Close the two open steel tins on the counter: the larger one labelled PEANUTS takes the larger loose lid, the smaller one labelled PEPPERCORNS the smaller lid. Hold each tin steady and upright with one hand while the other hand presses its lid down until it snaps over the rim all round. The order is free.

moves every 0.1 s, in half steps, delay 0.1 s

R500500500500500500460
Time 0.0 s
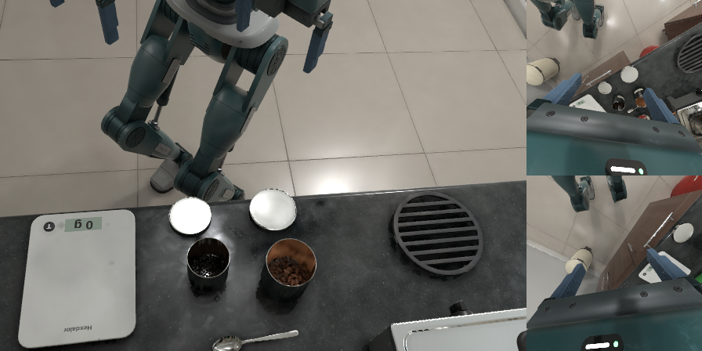C558 R450638401499600500580501440110e394595449 L524625383500600500580500440110e588585419

R502504494498506496460 L498508500504502502500
R504510486494516492460 L496522500508504506500
R509518472488530486460 L494542496514514510500
R513528460483544478460 L490562492518526514500
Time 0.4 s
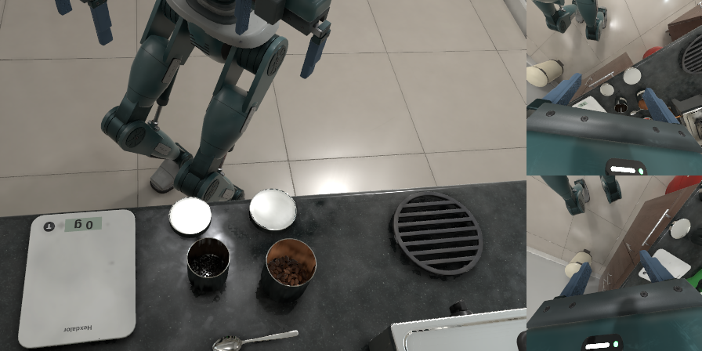C558 R450639399503600496574495433083e393596449 L523629383497600504578505438110e588587418

R517534450481554467460 L486580484514542516500
R518534442481558461460 L481594475506562516500
R520532440481560455460 L479594469496576514500
R522530443483558452460 L477588465488580512500
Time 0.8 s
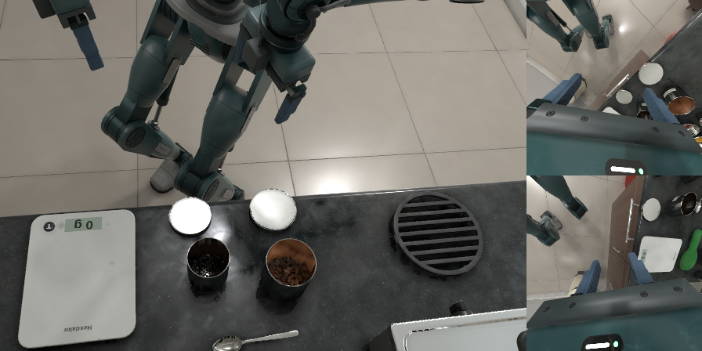C558 R454646388523595477537470412047e388602450 L520647378489598515548518414110e592602405

R519526446485554448460 L477576463482582510500
R519524448487552446467e472544511 L477568463476584505500
R521524453492548442500e476548509 L475560461474582503500
R521522455494544438500 L473552461472582501500
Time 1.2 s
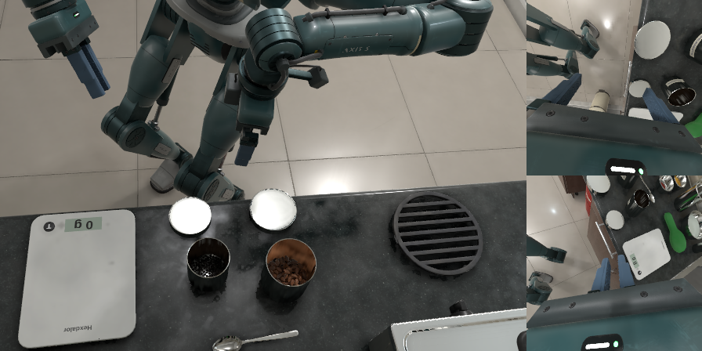C558 R459652376543578454485456411011e381612452 L515663370491599507487506401110e590616393

R519522456496542434500 L473544461470582499500
R517522460498538432500 L471538461468580495500
R517522464500530432500 L469534459466578493500
R515522468502524434500 L469530459466578491500
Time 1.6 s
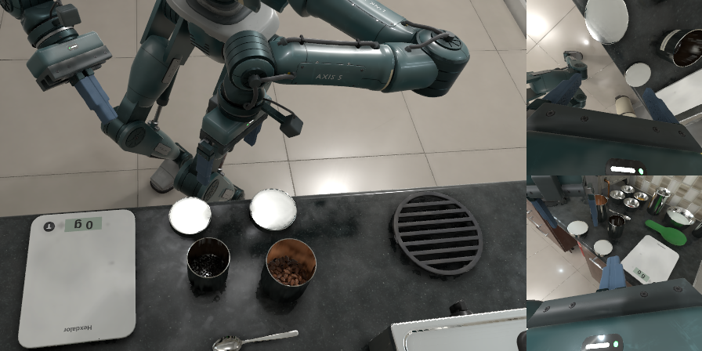C558 R464658366561546436438477425000e377631454 L507673360491599487427485433110e584633383

R511518476501520444500 L467522461466578487500
R506514484501514460500 L465514461464578483500
R504508490501506476500 L463510461462576481500
L463506463461574479500
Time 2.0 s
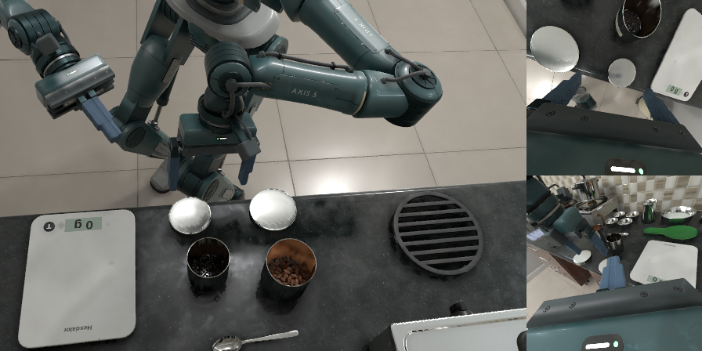C558 R465661362566527430427499432000e378647455 L501677353490595470403484482110e579642380

L467514469465564479500
L473530475472550483500
L484538486482530490500
L494534496492512496500
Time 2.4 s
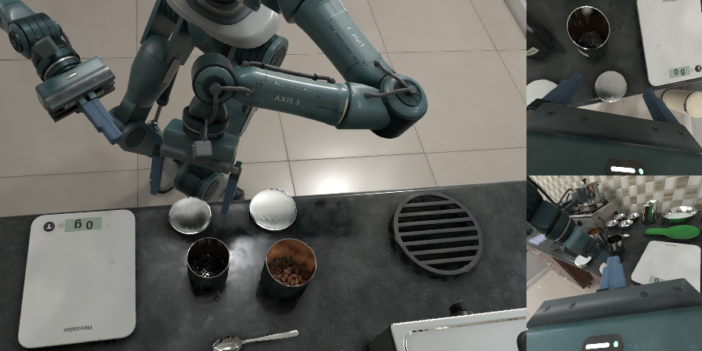C558 R465661362566526430427500432000e378649455 L494682346486587453404499527110e575648378

L500522500
L500512500
hold
hold
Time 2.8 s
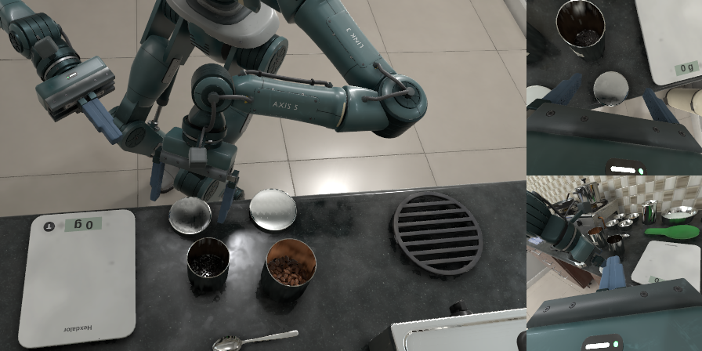C558 R465661362566526430427500432000e378649455 L494686346486587452404500529110e576649379

hold
L500512498500500500484
L500526498
L500536498
L502540498
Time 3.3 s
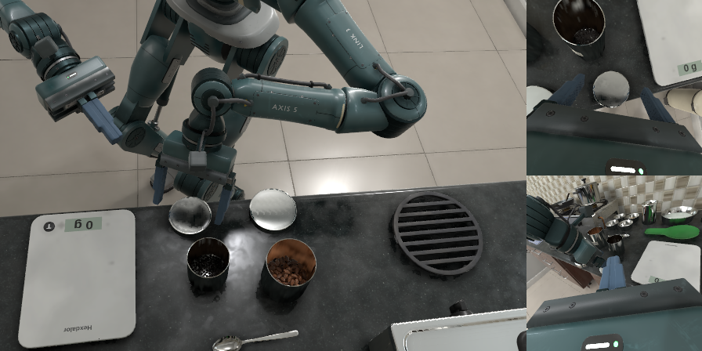C558 R465661362566526430427500432000e378649455 L494689346485586452404500529096e576650379

L502534500
L500526500
L500516500
hold
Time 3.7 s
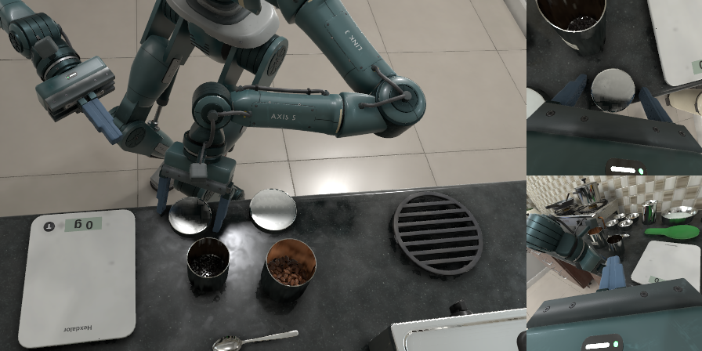C558 R465661362566526430427500432000e378649455 L494696345486587452404500529094e576652380

hold
L500498500500500500465
hold
hold
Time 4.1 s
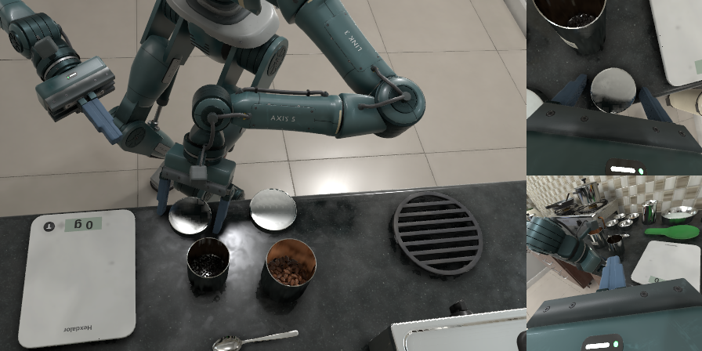C558 R465661362566526430427500432000e378649455 L494697345486587452404500529085e576652380

hold
hold
hold
L500498500
L500486500
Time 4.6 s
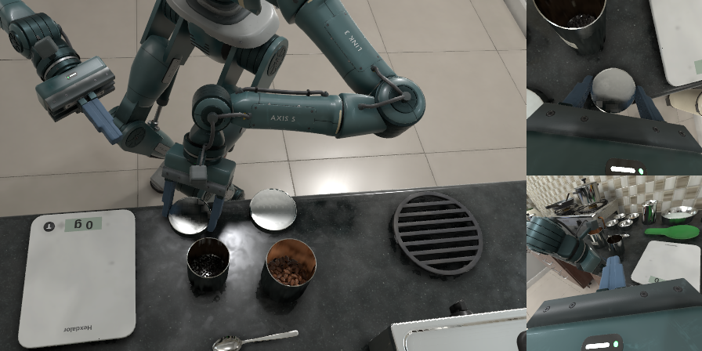C558 R465661362566526430427500432000e378649455 L494697345486587452404500529074e576652380

L500470498
L504450496
L508432490
L519420474
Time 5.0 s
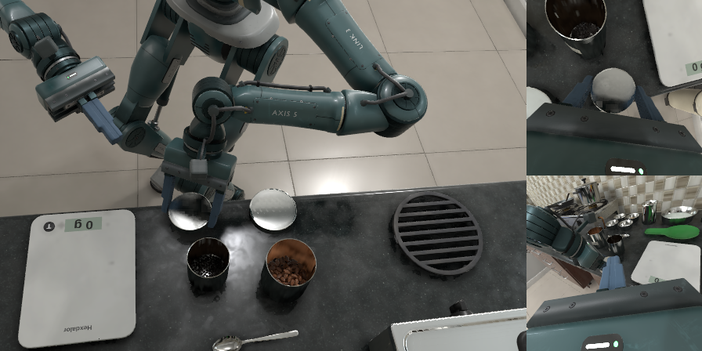C558 R465661362566526430427500432000e378649455 L494690345485586452404500529074e577649379

L531420461
L543444451
L545472449
L537492459
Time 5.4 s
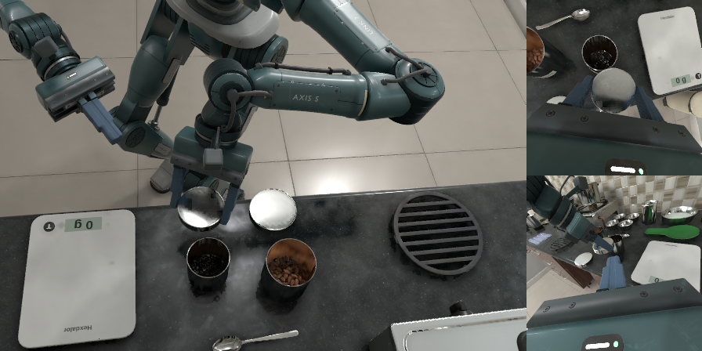C558 R465661362566526430427500431000e378649455 L501675338485587452404500529074e581639381

L525498473
L512500486
hold
hold
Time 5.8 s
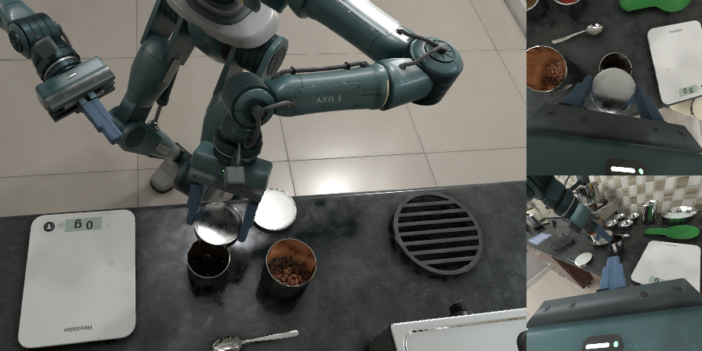C558 R465661362566526430427500432000e378649455 L506674331485587452404500529074e584633384

L500500500
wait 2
L496506490496500502500
L495512480490500504500
L493516472484500504500
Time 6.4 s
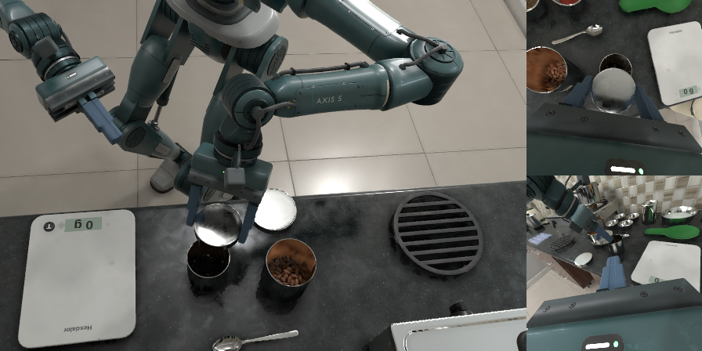C558 R465661362566526430427500432000e378649455 L506674330485586451404500529074e584633384

L491516470482500504500
L491512474488500504500
L495508480494500502500
L496506486
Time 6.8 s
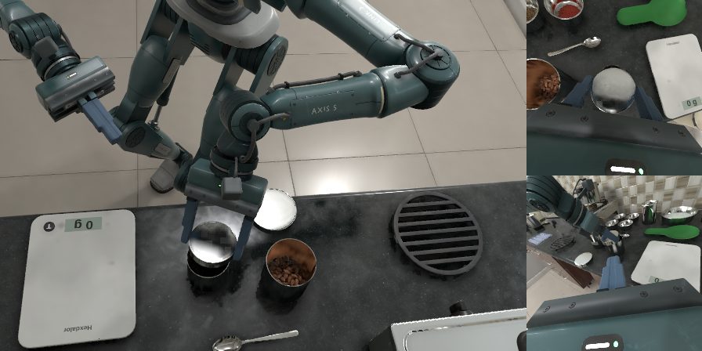C558 R465661362566526430427500432000e378649455 L504677324483580442404500529074e584635383

L496504488
L496502488
L496502488
L498504492504500500500
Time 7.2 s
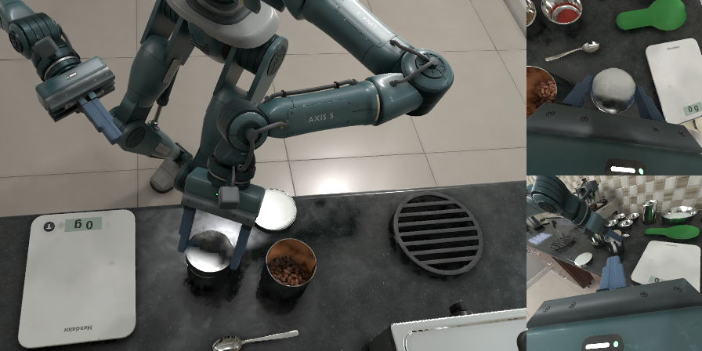C558 R465661362566526430427500432000e378649455 L503678321483579441404500529074e582638382

L500506498510500496500
L500506498514500494500
L498508500516500494500
L500510502512500496500
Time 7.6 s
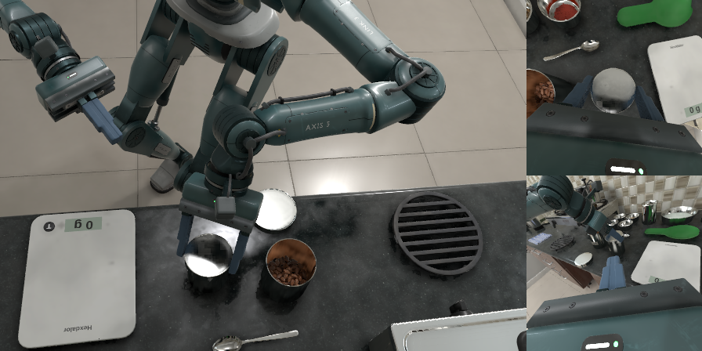C558 R465661362566526430427500432000e378649455 L503679320484583447404501529074e580642380

L500510502506500498500
R500500500 L500506502
hold
hold
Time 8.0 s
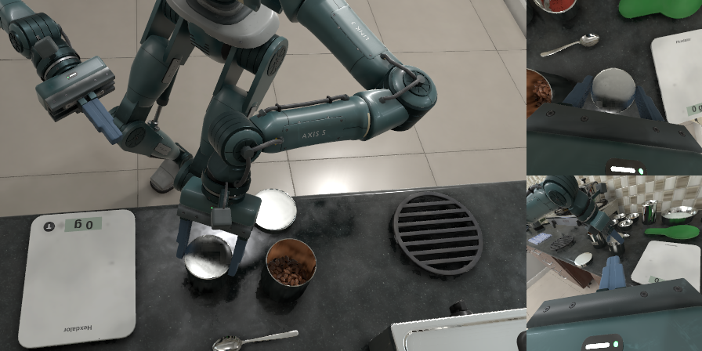C558 R465661362566526430427500432000e378649455 L503681320486586452404500529074e578644379

L500500500500500500516
hold
hold
hold
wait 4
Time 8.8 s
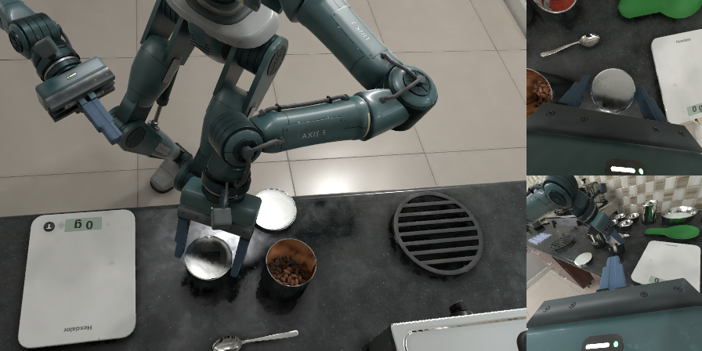C558 R465661362566526430427500432000e378649455 L503681320486586452404500529085e578644379

L500502500
L500510500492500504500
L502520498482500506500
L502526498474500507500
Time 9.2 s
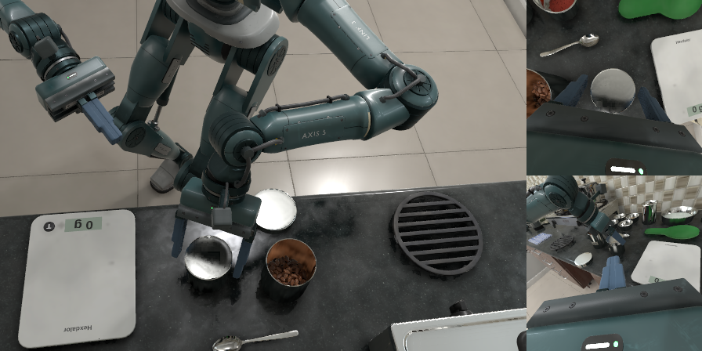C558 R465661362566526430427500431000e378649455 L503682320485585450404500529090e579644380

L500528500468500511500
L500526500464502511500
L498524500464502511500
L498520500464500511500
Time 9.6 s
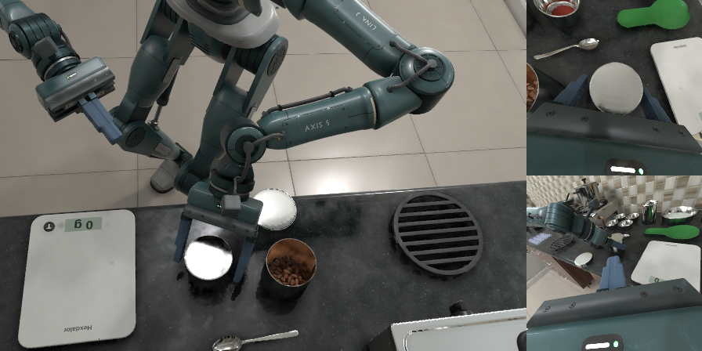C558 R465661362566526430427500431000e378649455 L503688320480570432404500529090e584638384

L500516500464500511500
L500512500468502509500
L498510500476502507500
L498504500486500506500
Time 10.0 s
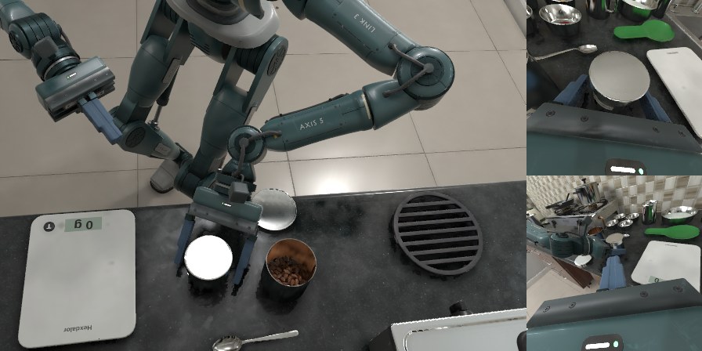C558 R465661362566526430427500431000e378649455 L503692320474548416404500529090e585639385

hold
hold
L500500498500500500462
hold
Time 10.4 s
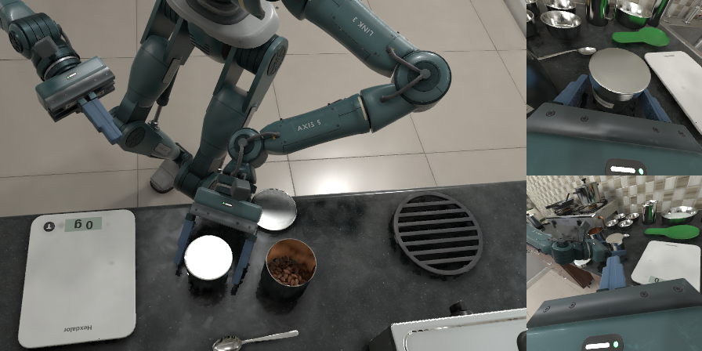C558 R465661362566526430427500432000e378649455 L503693320473542414404500529090e585641385

hold
hold
hold
hold
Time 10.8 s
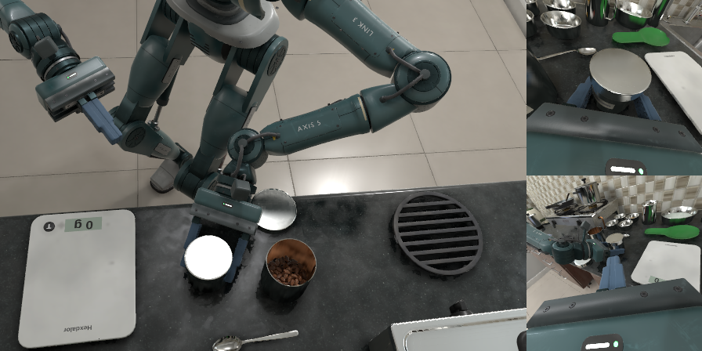C558 R465661362566526430427500432000e378649455 L503693320473542413404500529066e585641385

R502502498 L500496500
R508504492 L498486502500502500500
R516508484 L492474506500506500500
R527514471 L477474519500518500500
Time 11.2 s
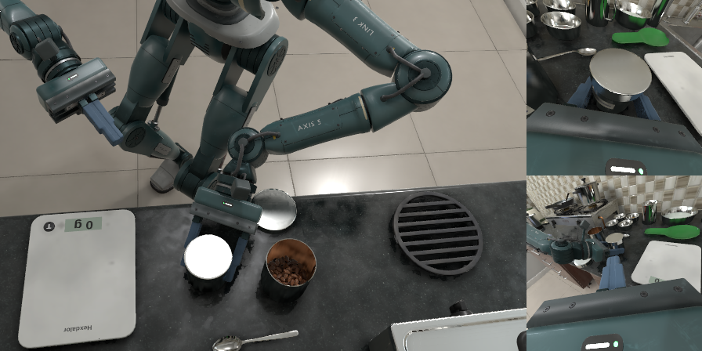C558 R467662361566526430427500432000e380650454 L503691320472543414405500531066e585638385

R537522459e541508463 L463482535500530500500
R549528447e555506453 L457492543500536500500
R554530441e565506450 L453496545500538500500
R549528447e561498456 L453500545500538500500
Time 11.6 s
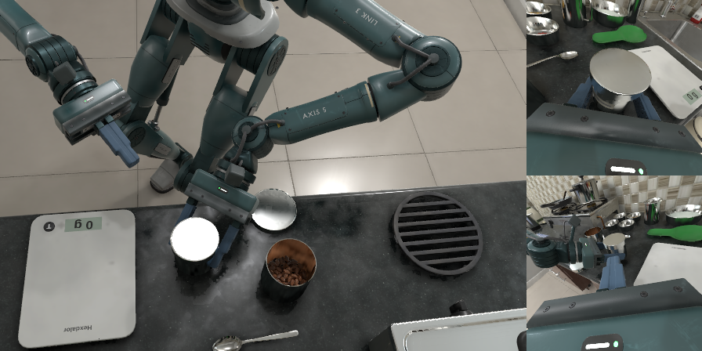C558 R474666352566526430427500431000e388650447 L496687326457543421412500548066e586633386

R541524455e553490463 L455504543500536500500
R529516467e539484473 L465510537500530500500
R519510478e527484481 L475518527500522502500
Re512492490 L486522516500514502500
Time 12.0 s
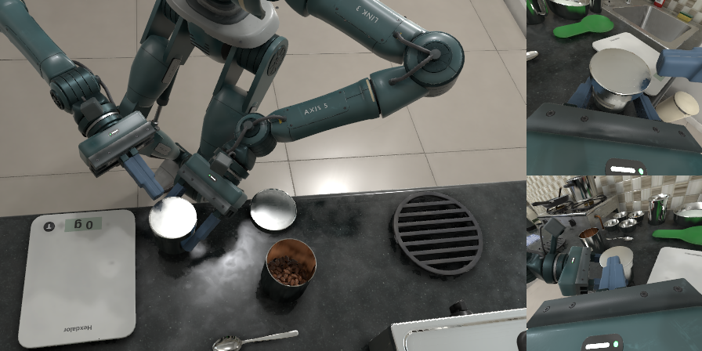C558 R483671343566526430427500431000e399648438 L486688335438543434428500569066e586632386

R502500496e504500498 L494522506
Re500502502 L498514502
Re500500500
Re498500502
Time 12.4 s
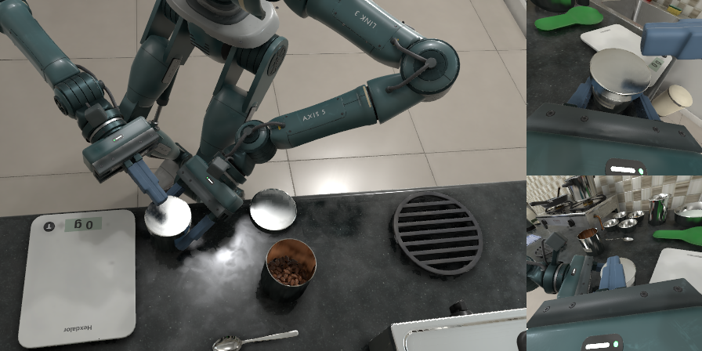C558 R484672341566526430427500431000e401647437 L484693337433542438432500573066e586635386

Re500500500
Re500500500
Re500500500
Re500500500
Re500500500
R500502500 L500500500
R506512494
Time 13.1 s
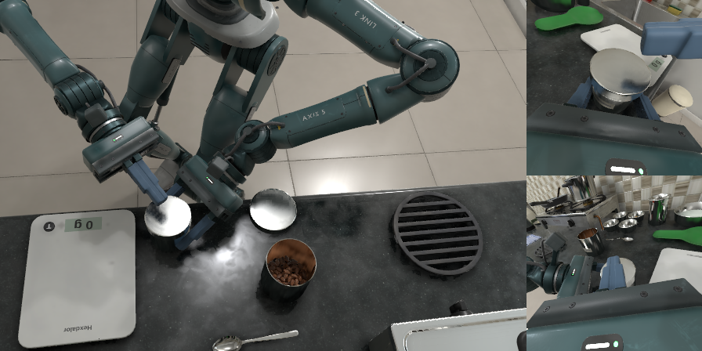C558 R484672341566526430427500432000e401647437 L484693337434542438432500573066e586635386

R510522488e520516495
R512528486e524528497
R510530488500502500500e524528497
R506526492e516524500
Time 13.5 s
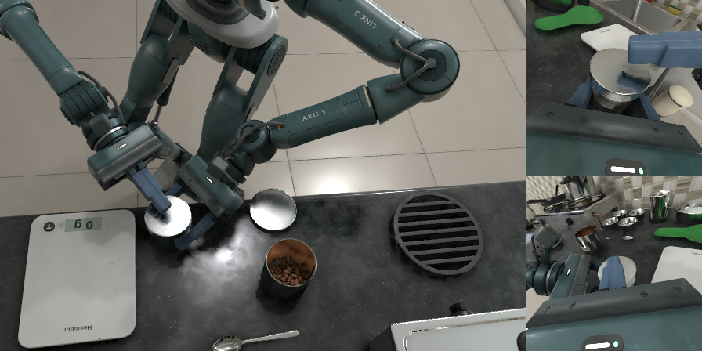C558 R486677339566526430427500432000e406652436 L484693337434542438432500573066e586635386

R504524498e510524504
R500530500e508526506
R498538500e508530510
R496546502e508528508
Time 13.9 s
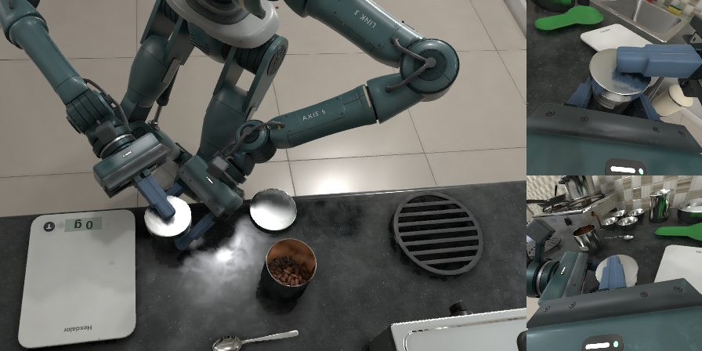C558 R488678338566523428427500432000e408657437 L484693337434542438432500573066e586635386

R496550502e508524506
R494552502e506516504
Re504508502
hold
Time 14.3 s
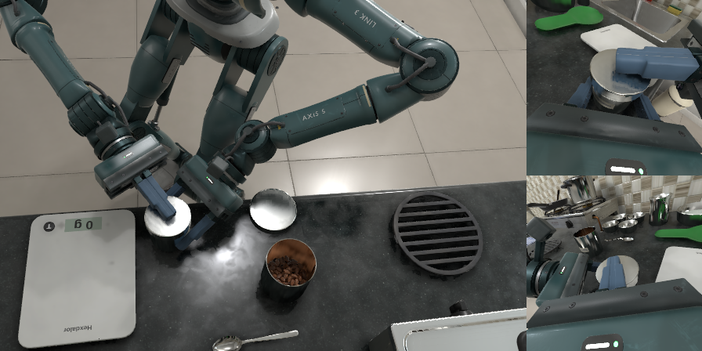C558 R488678338566520428426499432000e408660438 L484693337434542438432500573066e586635386

R494552500
hold
hold
R494540500e498484492
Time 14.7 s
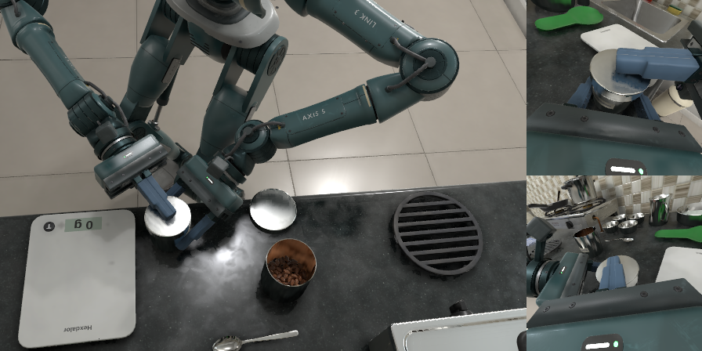C558 R488678338566519428426499432000e408660438 L484693337434542438432500573066e586635386

R494526500e492468488
R494502500e486448486
R492476504508498506500e480444489 L500498500
R480448517e462460505 L502486496500498500500
